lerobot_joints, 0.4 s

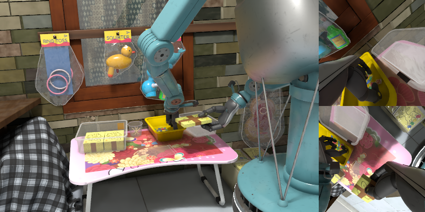R joints 30 0 -72 71 31 -22 147, 331 221 395, 12 99 -1, 0 -1 -100, 7, tips 15 35 124, 21 57 125, 4 57 125. L joints 48 37 -75 69 -19 -26 94, 545 258 283, 5 -6 -100, -100 4 -5, 18, tips 17 -23 107, 17 -69 108, 6 -43 74. Torso joints 22. Camera -729 704 807, 91 -28 -29, -30 -95 -4
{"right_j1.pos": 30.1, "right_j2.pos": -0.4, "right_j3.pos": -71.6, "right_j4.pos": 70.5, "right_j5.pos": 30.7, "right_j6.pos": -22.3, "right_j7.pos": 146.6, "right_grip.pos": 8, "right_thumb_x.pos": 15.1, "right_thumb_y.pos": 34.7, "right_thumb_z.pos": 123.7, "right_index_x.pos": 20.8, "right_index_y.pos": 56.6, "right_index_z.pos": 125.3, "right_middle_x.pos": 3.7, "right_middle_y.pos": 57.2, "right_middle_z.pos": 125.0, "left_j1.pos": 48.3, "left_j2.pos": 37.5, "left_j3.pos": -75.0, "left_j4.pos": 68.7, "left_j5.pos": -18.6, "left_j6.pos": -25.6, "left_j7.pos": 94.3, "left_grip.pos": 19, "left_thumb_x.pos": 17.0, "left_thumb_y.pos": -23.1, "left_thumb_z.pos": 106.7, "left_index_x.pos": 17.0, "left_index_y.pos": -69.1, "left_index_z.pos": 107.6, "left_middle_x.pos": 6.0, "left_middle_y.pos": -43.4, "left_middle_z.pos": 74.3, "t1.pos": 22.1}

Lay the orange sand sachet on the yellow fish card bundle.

{"right_j1.pos": 30.1, "right_j2.pos": -0.4, "right_j3.pos": -71.6, "right_j4.pos": 70.6, "right_j5.pos": 30.7, "right_j6.pos": -22.3, "right_j7.pos": 146.6, "right_grip.pos": 0, "right_thumb_x.pos": 17.1, "right_thumb_y.pos": 52.9, "right_thumb_z.pos": 117.0, "right_index_x.pos": 20.1, "right_index_y.pos": 44.3, "right_index_z.pos": 120.5, "right_middle_x.pos": 4.1, "right_middle_y.pos": 51.4, "right_middle_z.pos": 122.3, "left_j1.pos": 49.9, "left_j2.pos": 38.6, "left_j3.pos": -77.6, "left_j4.pos": 68.7, "left_j5.pos": -12.6, "left_j6.pos": -23.2, "left_j7.pos": 92.7, "left_grip.pos": 16, "left_thumb_x.pos": 16.9, "left_thumb_y.pos": -25.8, "left_thumb_z.pos": 106.1, "left_index_x.pos": 17.7, "left_index_y.pos": -66.5, "left_index_z.pos": 107.5, "left_middle_x.pos": 6.0, "left_middle_y.pos": -43.5, "left_middle_z.pos": 74.5, "t1.pos": 22.1}
